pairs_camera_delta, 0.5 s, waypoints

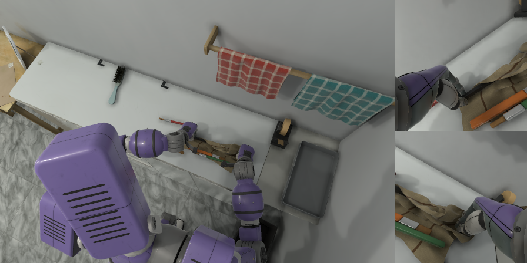R 197 116 1179, -4 31 95, 40 -87 30, 0, tips 15 47 124, 22 52 126, 4 45 123, -13 46 121. L -23 24 1219, 8 35 93, -35 89 -31, 5, tips 16 -34 125, 21 -55 126, 4 -54 126, -13 -48 122. Base. Camera 1965, -8 -36 -93

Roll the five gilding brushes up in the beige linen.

R: position x=+0 y=+3 z=+4 rotation rx=-0.3 ry=-0.1 rz=+0.1 thumb thumb_x=+2 thumb_y=+12 thumb_z=-4 index index_x=-2 index_y=-11 index_z=-4 middle middle_x=+0 middle_y=+0 middle_z=+0 ring ring_x=+0 ring_y=+1 ring_z=+1 | L: position x=-10 y=-4 z=+3 rotation rx=-0.1 ry=-0.2 rz=-0.4 grip=-5 thumb thumb_x=+0 thumb_y=-13 thumb_z=-4 index index_x=-1 index_y=+8 index_z=-3 middle middle_x=-1 middle_y=+2 middle_z=-2 ring ring_x=+0 ring_y=+0 ring_z=+0 | base forward=+0 left=+0 turn_left=+0.0
